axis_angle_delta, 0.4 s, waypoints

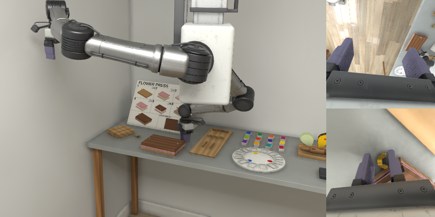R 94 -461 33, 0 1 -100, -50 87 0, 28. L 595 -18 560, 4 -6 -100, -27 -96 5, 94. Base. Camera -1 1304 774, 12 -95 -30, -99 -13 1

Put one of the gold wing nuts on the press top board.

right position: 0.1 0.0 -2.1; rotation: -0.03 -0.04 -1.00 0.9
left position: 0.0 0.0 0.0
base: 0.0 0.0 0.0
